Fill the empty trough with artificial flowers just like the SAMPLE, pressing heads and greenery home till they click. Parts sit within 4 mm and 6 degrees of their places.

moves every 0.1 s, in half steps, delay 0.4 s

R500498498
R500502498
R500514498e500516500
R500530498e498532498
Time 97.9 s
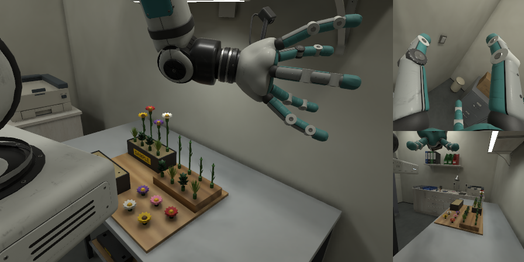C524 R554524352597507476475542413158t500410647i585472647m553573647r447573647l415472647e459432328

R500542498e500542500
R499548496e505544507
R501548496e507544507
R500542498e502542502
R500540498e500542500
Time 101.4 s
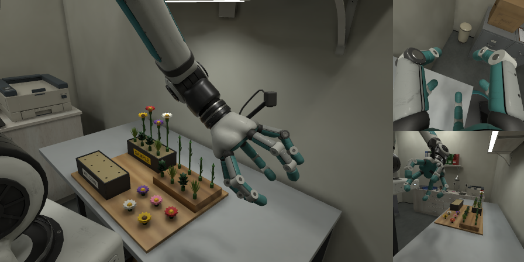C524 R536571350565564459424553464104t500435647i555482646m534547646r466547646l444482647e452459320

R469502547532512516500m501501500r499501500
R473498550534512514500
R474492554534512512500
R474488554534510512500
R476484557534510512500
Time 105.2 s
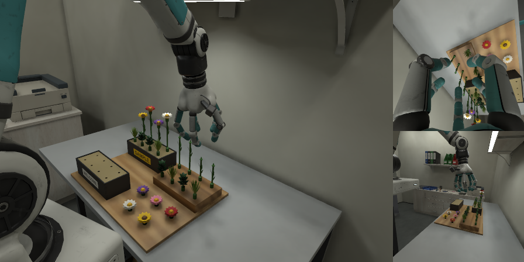C524 R506579414514598512420505560060t500462647i537488647m522530647r478530647l464488647e454461330

R497570504497506508500i504499502m503504502r497504502
R498552500t500498501
R498534498l498499501
R498520498
R500510498
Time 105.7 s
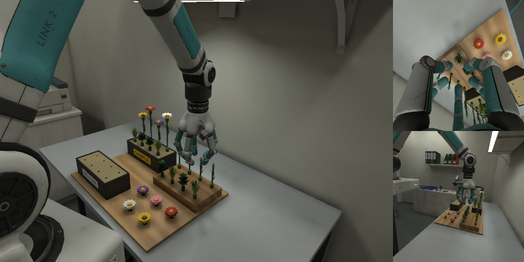C524 R503601417500600499430501571048t500467646i530490645m518525645r482525645l470490645e464471348

R500504498
hold
hold
hold
R504516501
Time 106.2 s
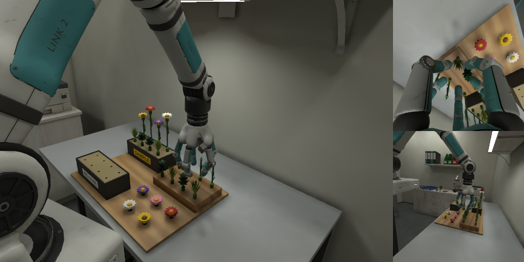C524 R503608418500600500430500571052t500466646i532490646m520527646r480527646l468489647e467475353

R506534503
R504542503
R502538500
R500522498
hold
hold
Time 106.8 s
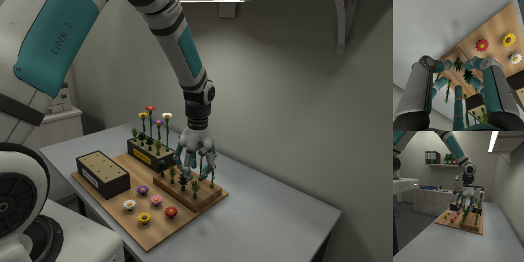C524 R503612418500600500430500571052t500466646i532490646m520527646r480527646l468489647e468477355

hold
hold
R501518496t500503500i497501500m498498500r502498500l504501500
R501540496t500505500i496501500m497497500r503497500l505502500
R500556498m497496500r503496500l505502500
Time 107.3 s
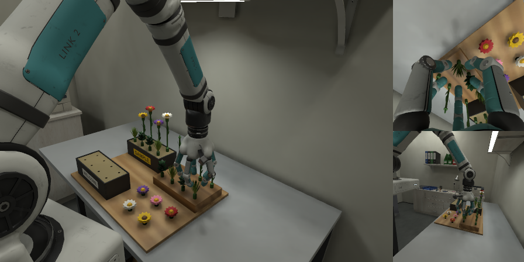C524 R503618418500600500430500571052t500466646i532490646m520527646r480527646l468489647e470480358

R500558498t500505500i496501500m498496500r502496500l505502499
R500548498t500504500i496501500m498496500r502496500l505502499
R500532498t500504500i496501500m497496500r503496500l505502500
R500518498t500504500i496501500m497496500r503496500l504501500
R500508498t500504500i496501500m497496500r503496500l504501500
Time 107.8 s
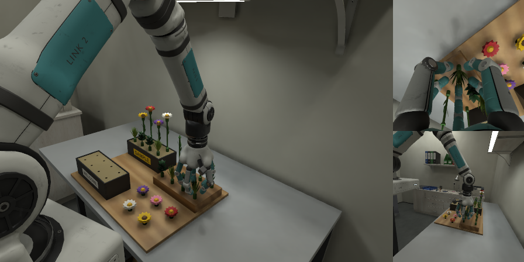C524 R503627418500600499430500571044t500470646i529491646m517524646r483525646l472491647e472484362

Rt500504500i496501500m497496500r503496500l505501500
R500500498t500504500i496502500m497496500r503496500
Rt500504500i496502500m497496500r503496500l504501500
Rt500504500i496502500m497496500r503496500l505502500
Rt500505500i495501500m497496500r503496500l505502500
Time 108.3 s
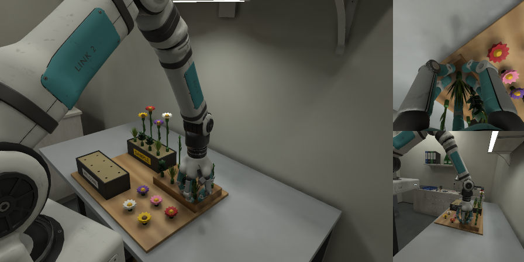C524 R503634418500600500430500571031t500476646i524492646m514519647r486519647l478493646e474489366

Rt500505500i495501500m497496500r503496500l505502500
Rt500505500i495501500m497496500r503496500l505502500
Rt500505500i495502500m497496500r503496500l505502500
Rt500505500i495502500m497496500r503496500l505502500
Rt500499500i495502500m500499500r503496500l505502500
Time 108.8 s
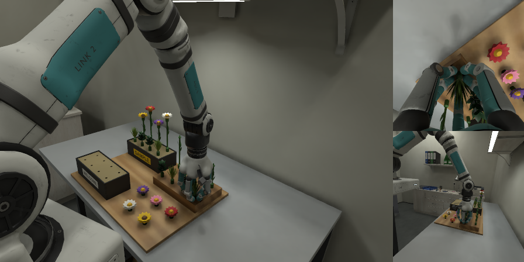C524 R503634419500600500430500571018t500483646i518494647m510514647r490514647l484495647e474489366

Rt500499499i500500499m500500499r504495499l502500499
Rt500505497i493502496m496494496r504494496l507502496
R501500496t500514493i482506489m488484489r510485488l517506488
R501484496t500521488i472509481m483477481r515478480l526509480
R500466498i473509481m483477481r516478480l527509480
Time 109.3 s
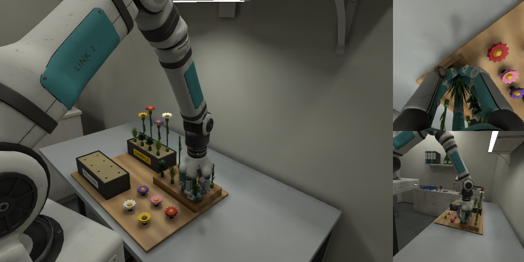C524 R503634419500600500430500571010t500487648i514496648m508511648r493510648l489497648e474489366

R499454496t500516491i478507485m487481485r513482485l522507485
R497448495l521507485
R485440491500502500500
R470436489500504500500
R448436497500506500500
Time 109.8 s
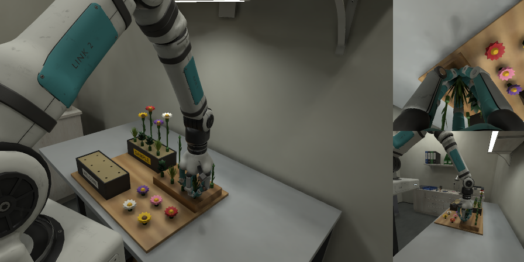C524 R503630418500600500430500571006t500488646i512496647m507510647r494508647l491497646e473487364

R429440510500508502500
R415450520500510502500
R410460527500512500500t500518489i476508483m485479483r514480483l524508483
R407472530500512500500t500516490i478507485m486480485r513482485l522507485
R407478532500512502500t500518489i476508483m485479483r514480483l524508483
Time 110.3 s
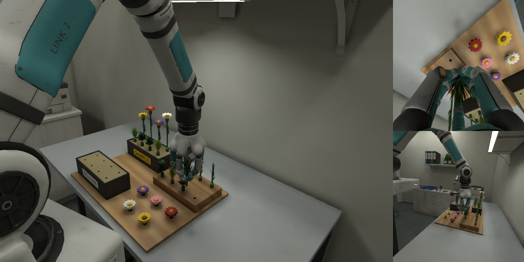C524 R494613417500600500432500574007t500488647i512496647m507510647r494508647l491497647e465477356

R408484537500514502500t500516490i478507485m487481485r513483485l521507485
R408486539500514500500t500518489i476508483m485478482r514480483l524508483
R408490539502512500500t500516490i478507485m487481484r513483485l521507485
R410494539502512502500
R410498541500512502500t500517489i477507484m486479483r513482484l522507484
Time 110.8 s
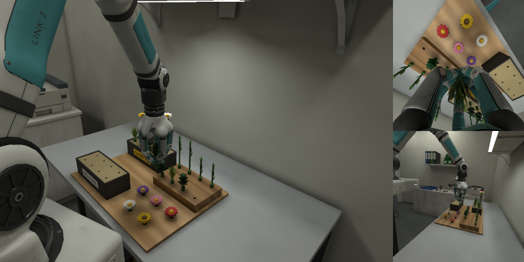C524 R469605426500600500441500581006t500489646i512496647m507510647r494508647l491497647e453472354

R409500543500512502500t500516491i478507486m487481485r513483486l521507486
R409502543502512500500
R410504541502514500500t500517489i477507484m486479483r513482484l522507484
R410506541502514502500t500516490i478507485m487480485r512483486l521507485
R411510543500512502500
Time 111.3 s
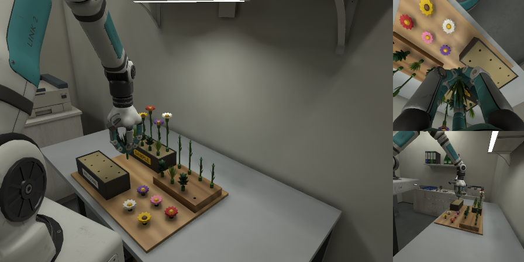C524 R443603438500600499452501588007t500489646i512496647m507510647r494509647l491497647e442475359

R411514543500512500500
R413518542502512500500
R420522539502510502500m486480484
R431526535502510502500t499518489i476507483m485478482r514481484l523507483
R453528522t499517489i478507484m486479483r513482485l521507484
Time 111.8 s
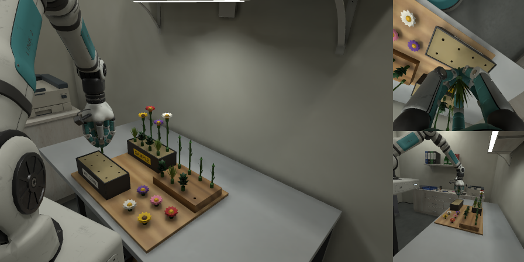C524 R420605449500600499462501592007t500489647i513496647m507510647r494509647l491497647e432482368

R478526510502504500500t499517489i477507484l522507484
R494518501t499516490i478507485m486480484r512483486l520506486
R500510498t499516490
R500504498t499516490
hold
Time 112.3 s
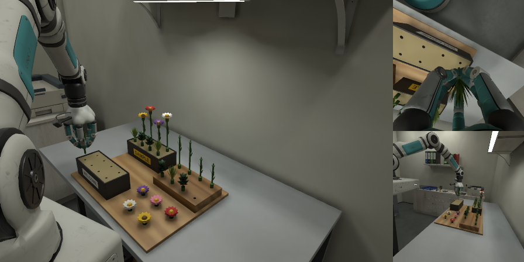C524 R400613460500600500471500596007t500489646i512497647m507510647r494509647l491497647e422494376

hold
hold
hold
hold
hold
hold
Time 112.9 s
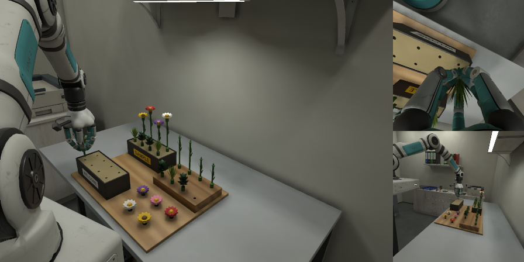C524 R399616460500600500472500596007t500489646i512497647m507511647r494509647l491497647e421497377

hold
R503496496
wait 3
R499500494496500499500
R497504491494500501500t499517489r512484487l520507486
R499508494
R503510496498500500500
R503514496
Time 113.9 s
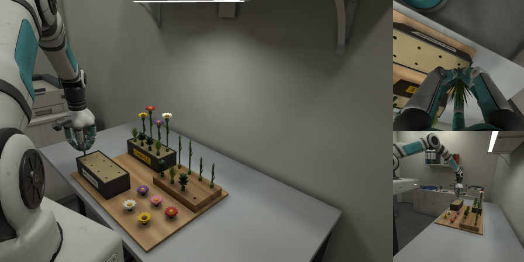C524 R399616460500600500472500596007t500489646i512497647m507511647r494509647l491497647e421496377

R501514496
R500508498
R501504496t499517489m485478482r513482486l521507486
Rt499519487i475508482m484476479r515480483l524508483
Rt499521485i472509479m482474476r516478480l526508480
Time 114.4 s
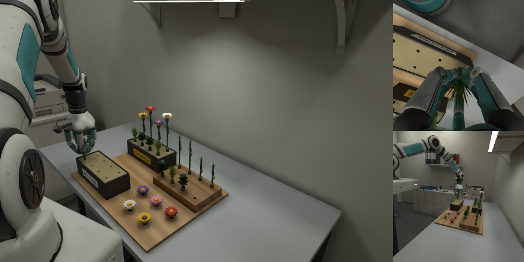C524 R399619459500600497472503596007t500489646i512497647m507511647r494509647l491498647e421499379

R501502496t499522484i471509478m482473475r517477479l527509478
R501490496t499522485r517477480l527509479
R501476496t499521485r516478481
R500472498t499519487i474508482m484475479r514481484l524507483
R501478496t499516490i479506486m486479483r511485488l519506487
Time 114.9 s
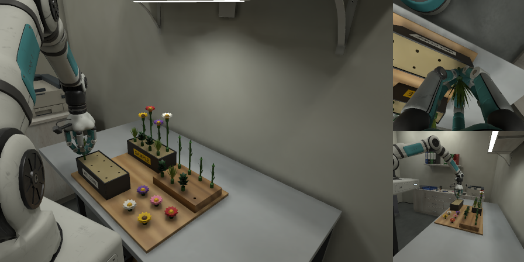C524 R399619459500600497472503596006t500490646i512497647m506511647r494509647l491498647e421499379

R503488496t499516490r512484488
Rt499516490r512484487
R500496498t499516490m486478483
Rt499516490
Rt498516490
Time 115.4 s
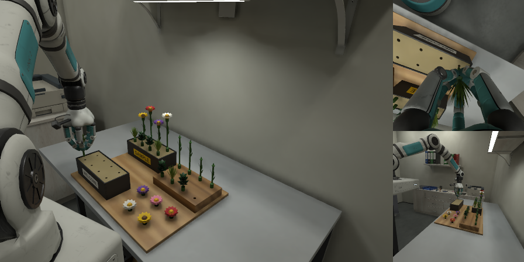C524 R399615459500600497472503596007t500489646i512497647m506511647r494509647l491498647e421497378

Rt498516489i479507486m486478482
Rt498516489
Rt498516489
Rt498516490
R500506498t498516490
R500514500498500500500t498516490
R500516500t498517489
R500514498t498517489l519507487
R501512496t498517490
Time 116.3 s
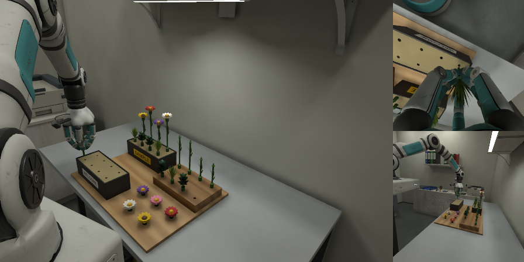C524 R399615459500600497472503596007t500489646i512497647m507511647r494509647l491498647e421497377

R503512496t498517490
R502508498t498517490
R500502498t498517489
Rt498517489
Rt498517489
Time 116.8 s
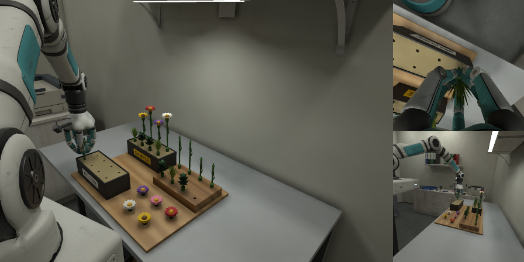C524 R399619459500600496472504596007t500489646i512497647m507511647r494509647l490498647e421500379

R501500496t498517489
R501512496t498517489
R501524496t498517489
R501528496t498517489r512484488
R501524494t498519487i476508483m484476479r514482485l522507484
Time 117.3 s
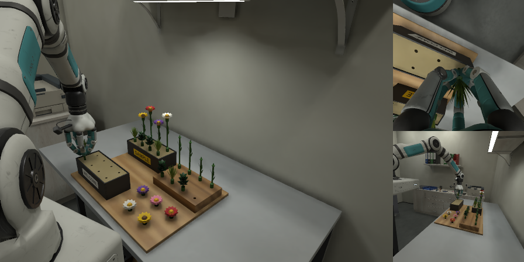C524 R399620460500600496472504596007t500489646i512497647m507511647r494509647l490498647e421501380

R501520494t498517489i479507486m485478482r512484488l519507487
R501518494t498519487i477508483m484476479r514482485l522508484
R501522494t498521486i474508481m483474477r516480483l524508482
R501524492i471508478r517475477l529508477
hold
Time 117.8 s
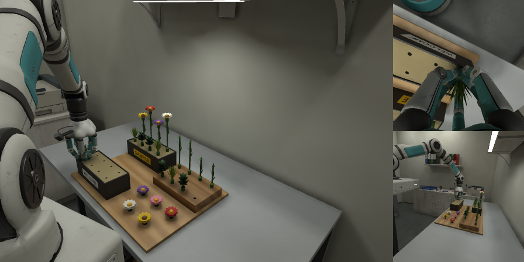C524 R399626459500600496472504596007t500489646i512497647m506511647r494509647l490498647e420503381

hold
R501514494
R501504496
R501498496
R501492496
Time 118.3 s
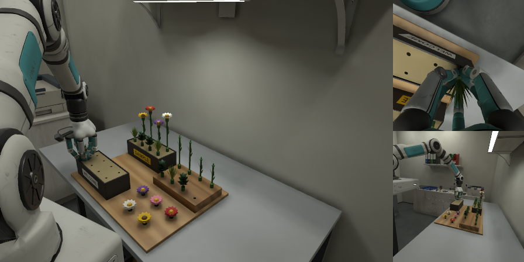C524 R399626459500600497472503596006t500489646i512497647m506510646r494508646l491497646e420504382

hold
R500492498t500519488i474508481m484477481r516478481l526508480
Rt500521486i471509478m483475478r517476478l528509477
hold
Rt500516490i477507484m486480484r513481484l522507484
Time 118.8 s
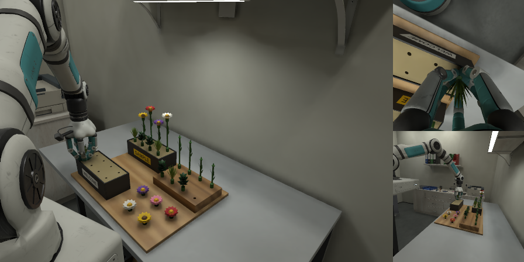C524 R399626459500600496472504596006t500489646i512496647m506510646r494508646l491497647e420504381

Rt500506497i492503496m495493496r505493496l508503496
R500496498t500499500i501500500m500501500r500501500l499500500
hold
Rt500500499i500500499m500500499r500500499l500500499
Rt500500499i500500499m500500499r500500499l500500499
Rt500498499i502499499m501502499r499502499l498499499
R503496496t500493499i506498499m504505499r496505499l493498499
Rt500489500i509497500m506507500r494508500l490497500
Ri508497500r494508500l490497500
R500498498i505498500
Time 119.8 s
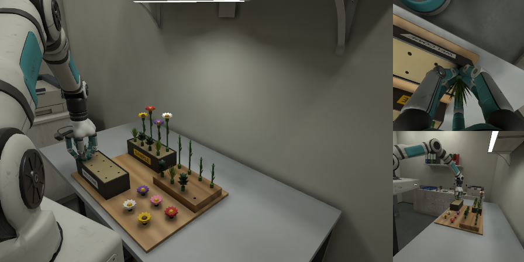C524 R399626459500600496472504596011t500486647i515496647m508512647r493511647l488496647e420504381

Rt500499500m502502500
hold
R501494496t500499500i504498501m502502500r498502500l498499500
R501482496t500495500i509497501m503504500r496504500l495498500
R501464496t500492500i510497501m505507500r495507500l492497500
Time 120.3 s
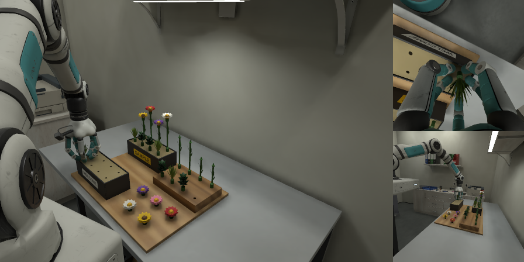C524 R399625460500600496472504596031t500476647i521493646m513519647r487518646l479493646e420503381

R501440496t500492500m505507500r495507500l491497500
R502422498
R509424497t500497500
R521436494
R548448490500502500500
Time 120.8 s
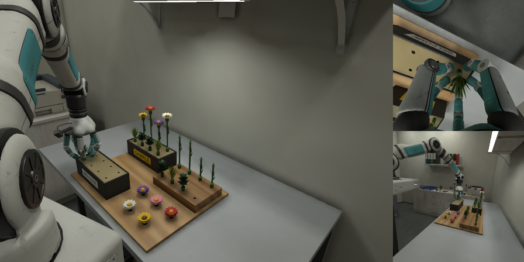C524 R399622459500600496472504596040t500471647i529491647m516523646r483523646l474492646e421501380

R573458486502504500500
R589472481502506500500
R595484480502506500500
R599494481500504500500
R599500481500504500500
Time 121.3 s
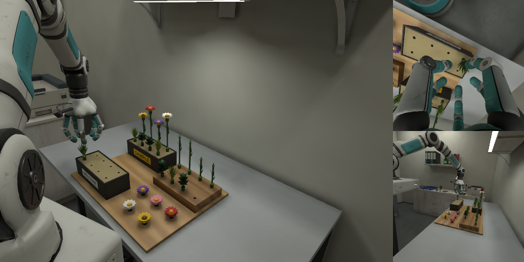C524 R404604459500600496472504596052t500466647i533490647m520528647r480528646l467489646e424491374

R599506481502506498500
R599508481502506498500
R599512481502506498500
R597518480
R595522482500504500500
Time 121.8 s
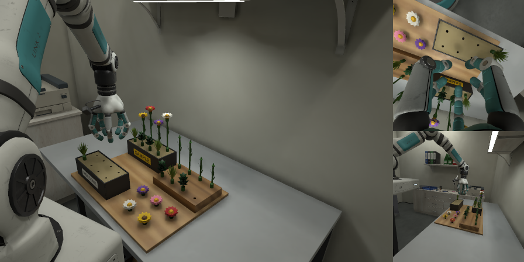C524 R427600455499600497476502597052t500466647i533490647m520528647r480528646l467489646e436484369

R593528480500506500500
R584534482502506498500
R571536486502504498500
R546534490
R521530494
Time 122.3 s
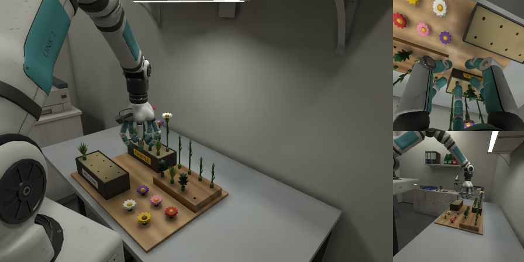C524 R454604450500600499481501598052t500466647i533490647m520528647r480528646l467489646e448483368

R507520497
R500512498
hold
hold
hold
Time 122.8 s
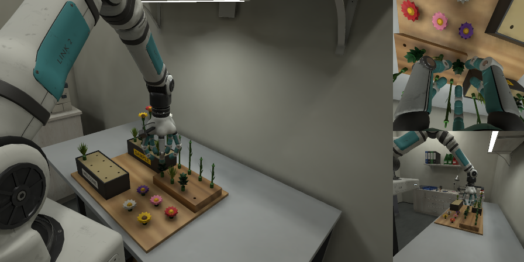C524 R473615447500600500485500599052t500466647i533490647m520528647r480528646l467489646e455487371

R500518500t500504500i496501500m498497500r501498501l502501501
R502538502t500505500i494502500m497496500r502497501l504501501
R502554500t500505500m497496500l504501500
R500558498t500505500i494502500m497496500r503495500l506502500
R500548498t500505500i494502500m497496500r504495500l506502500
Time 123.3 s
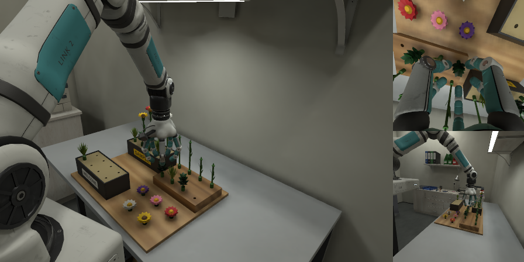C524 R473617447500600500485500599052t500466647i533490647m520528647r480528646l467489646e456488371

R500534498t500505500i494502500m497496500r504495500l505502500
R501518496t500505500i494502500m497496500r504495500l506502500
R501508496t500505500i494502500m497496500r504495500l506502500
Rt500505500i494502500m497496500r504495500l506502500
Rt500505500i494502499m497495500r504495499l506502499
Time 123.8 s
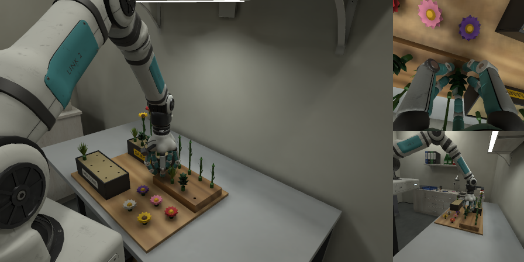C524 R473631448500600500485500599038t500474647i525492647m516522647r484522647l474491647e457496377

Rt500505500i494502499m497495500r504494499l506502499
Rt500505500i494502500m497495500l506502500
Rt500505500i495501500m496495500r503496500
Rt500505500i495502500m496495500r503496500l505502500
Rt500505500i494502499m496495499r503496500l506502499
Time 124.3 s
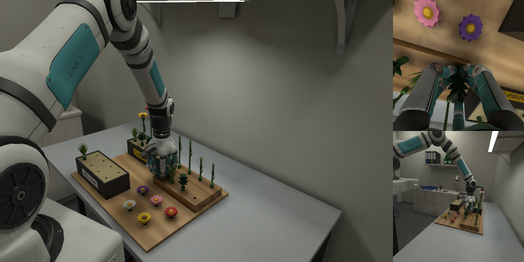C524 R473633448500600500485500599022t500481647i516495647m512516647r489515647l482494647e457497378

Rt500500499i499500499m496495499r503495499l502500499
Rm496494499r500499499l501500499
Rt500509495i487504492m493490493r507490493l512504493
Rt500518490i476508484m487483485r513483485l523508485
Rt500524486i469511477m483477477r518476478l531510477
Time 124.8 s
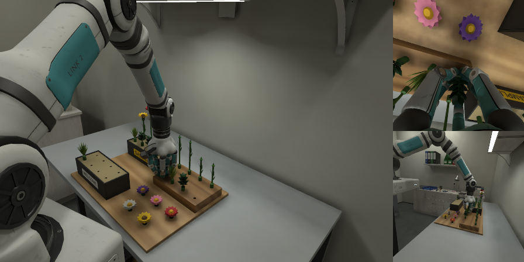C524 R473633448500600500485500599010t500487648i512497648m508510647r492511648l487496648e457497378

R500496498i471509478
R500482498l529508478
R500464498
R498448498500502500500i473507479
R492442497500504500500
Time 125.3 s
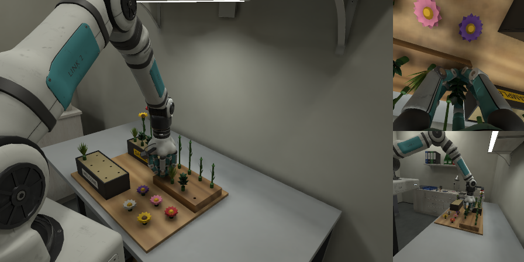C524 R473633448500600500485500599005t500489646i509498646m506509646r494509646l488497646e457497378

R470444499500508500500
R443450500500516500500
R421454500500522500500
R407460500500526500500
R400468501500528500500
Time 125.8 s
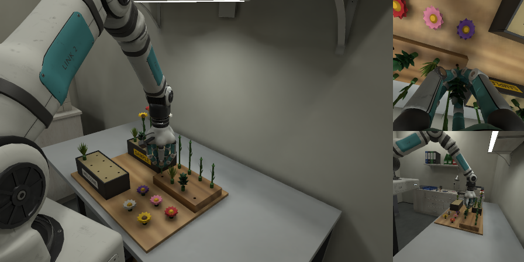C524 R471622448500600500487500599005t500489646i509498646m506508646r494509646l489497646e456491374

R400472503500528500500
R400478501500528502500
R398480502502530502500
R398486502502530500500
R398492500500528500500
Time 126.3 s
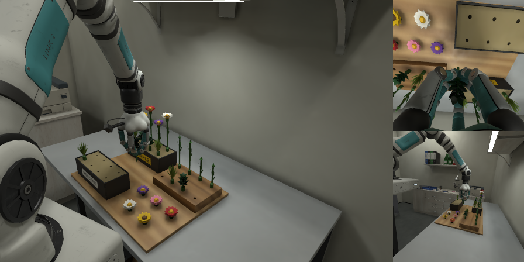C524 R447612449501600500510500600005t500489646i509498646m506508646r494509646l489497646e445484370

R405502500500526502500
R416512502500524502500
R445520501500516502500
R474526497500508502500i473506480m483476477r516477479l529507478
R492520499
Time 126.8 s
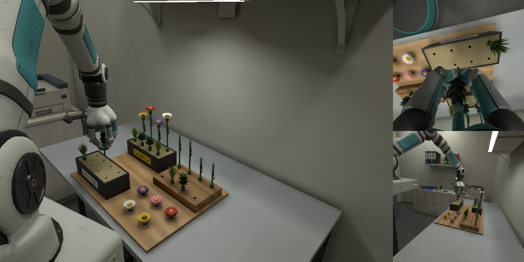C524 R419608450501600500536500593005t500489646i509498646m506508646r494509646l489497646e432484369

R498512498
R501504496502500500500
hold
hold
hold
